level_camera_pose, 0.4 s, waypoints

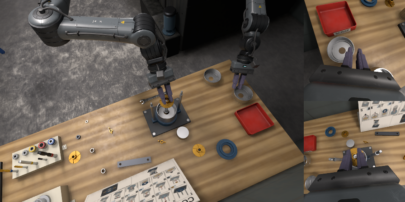R 19 598 283, 24 76 -60, -93 0 -37, 19. L 380 752 419, -10 76 -64, -99 0 15, 16. Base. Camera 821, -6 90 42, 100 7 0
R505649321524576440407500463019 L595688355490576436401500515016 B500500500

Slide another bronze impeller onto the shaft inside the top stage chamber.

R505663321524576440407500463000 L595696351
